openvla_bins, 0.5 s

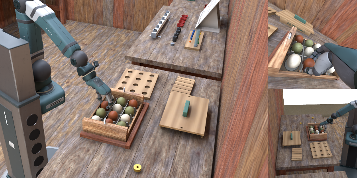R -131 67 1376, 7 81 59, 76 34 -56, 35, tips 15 21 124, 21 70 126, 4 71 125. Base. Camera 858, 6 -84 -54

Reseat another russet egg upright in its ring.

129 119 122 131 131 132 52 128 131 127 128 127 128 128 127 128 128 128 128
